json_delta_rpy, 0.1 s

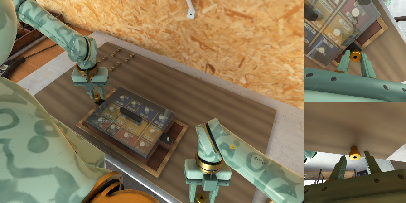R 298 -322 48, -37 -22 -90, 51 -86 0, 46. L 397 156 99, -1 0 -100, -55 84 1, 27. Base. Camera 114 -270 639, 53 34 -78, 54 -84 0

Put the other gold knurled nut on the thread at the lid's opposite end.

{"right": {"position": {"x": 0.0, "y": 0.8, "z": -0.7}}, "left": {"grip": 0.18}}
